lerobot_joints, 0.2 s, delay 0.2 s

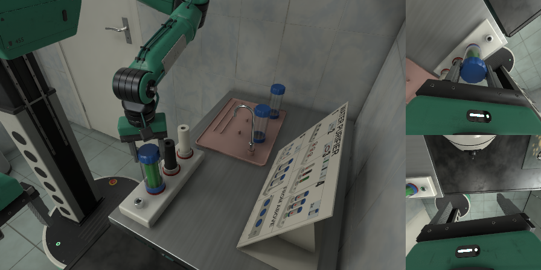R joints 32 73 -42 115 -107 88 -144, 465 -434 1064, 0 0 -100, 0 -100 0, 110. L joints 72 5 -100 89 72 -79 30, 483 -101 977, 0 1 -100, -85 -53 0, 58. Torso joints 833. Base. Camera 798 -483 1429, -30 72 -63, 93 38 -1
{"right_j1.pos": 31.7, "right_j2.pos": 73.4, "right_j3.pos": -41.6, "right_j4.pos": 115.3, "right_j5.pos": -106.6, "right_j6.pos": 88.2, "right_j7.pos": -144.5, "right_grip.pos": 100, "left_j1.pos": 72.0, "left_j2.pos": 4.6, "left_j3.pos": -100.3, "left_j4.pos": 89.3, "left_j5.pos": 71.9, "left_j6.pos": -78.8, "left_j7.pos": 30.1, "left_grip.pos": 53, "t1.pos": 833.3, "forward.pos": 0.0, "left.pos": 0.0, "turn_left.pos": 0.0}

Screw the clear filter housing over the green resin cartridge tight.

{"right_j1.pos": 31.8, "right_j2.pos": 73.2, "right_j3.pos": -41.6, "right_j4.pos": 115.2, "right_j5.pos": -106.7, "right_j6.pos": 88.4, "right_j7.pos": -144.4, "right_grip.pos": 100, "left_j1.pos": 75.7, "left_j2.pos": 4.5, "left_j3.pos": -104.6, "left_j4.pos": 89.4, "left_j5.pos": 76.1, "left_j6.pos": -74.1, "left_j7.pos": -21.4, "left_grip.pos": 44, "t1.pos": 833.2, "forward.pos": 0.1, "left.pos": 0.1, "turn_left.pos": 0.0}
